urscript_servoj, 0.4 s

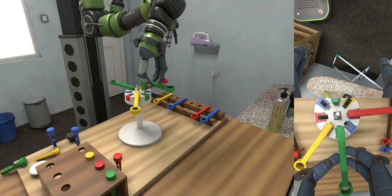R joints 19 10 96 -38 -109 -98, 464 -407 251, -4 9 -99, 41 91 7, 6, tips 0 -12 144, 12 11 147, -12 11 147. L joints 21 -19 126 -33 -85 -125, 331 381 260, 0 0 -100, 17 99 0, 126, tips 0 75 145, 12 -74 147, -12 -74 147. Torso joints 842. Base. Camera 655 -944 449, -34 85 -41, 93 36 -3
servoj([0.3285, 0.1744, 1.6783, -0.6603, -1.9096, -1.7076]) # right
rq_move(243) # right
set_thumb([0.000, -0.012, 0.144]) # right
set_index([0.012, 0.011, 0.147]) # right
set_middle([-0.012, 0.011, 0.147]) # right
servoj([0.3732, -0.3284, 2.2061, -0.5820, -1.4844, -2.1776]) # left
rq_move(0) # left
set_thumb([0.000, 0.075, 0.145]) # left
set_index([0.012, -0.074, 0.147]) # left
set_middle([-0.012, -0.074, 0.147]) # left
set_torso([0.842])
set_base([0.000, 0.000, 0.0000])

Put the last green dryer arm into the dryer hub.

servoj([0.3310, 0.1928, 1.6236, -0.6592, -1.8977, -1.7147]) # right
rq_move(255) # right
set_thumb([0.000, 0.006, 0.135]) # right
set_index([0.012, -0.005, 0.139]) # right
set_middle([-0.012, -0.008, 0.139]) # right
servoj([0.3719, -0.3277, 2.2053, -0.5832, -1.4851, -2.1768]) # left
set_base([0.000, 0.000, 0.0002])
